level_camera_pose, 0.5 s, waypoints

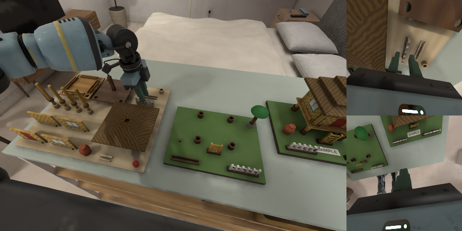R 404 186 148, 1 100 0, 98 -1 -21, 0. L -113 402 422, 15 99 -3, 20 0 98, 25. Base. Head 12 51. Camera 465, 0 78 63, 100 0 0
R601547287501600500598499479000 L472600356515599497520500598025 B500500500 E500500

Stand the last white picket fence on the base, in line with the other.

L472608356515599497521500598025
